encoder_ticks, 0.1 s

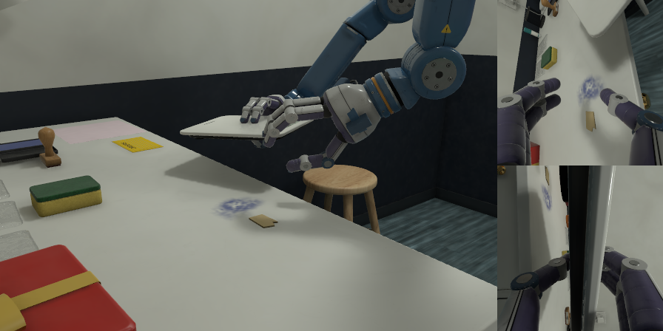R joints 84 -8 47 114 -74 -148, 694 77 81, 34 94 2, -1 -2 100, 8, tips 0 -14 145, 12 12 146, -12 10 146. L joints 124 16 121 -10 56 14, 612 267 87, 85 -3 -53, -50 -39 -78, 50, tips 0 34 146, 12 -32 147, -12 -33 147. Torso joints 683. Camera 555 913 269, 16 -94 -30, -99 -17 -1
3007,1953,2584,3340,1206,367,8,0,-14,145,12,12,146,-12,10,146,3453,2226,3425,1931,2686,2211,50,0,34,146,12,-32,147,-12,-33,147,683

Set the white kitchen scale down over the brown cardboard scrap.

3009,1953,2587,3341,1203,366,0,0,12,132,12,-13,133,-12,-11,136,3419,2212,3449,1887,2798,2160,50,0,34,146,12,-33,147,-12,-33,147,683
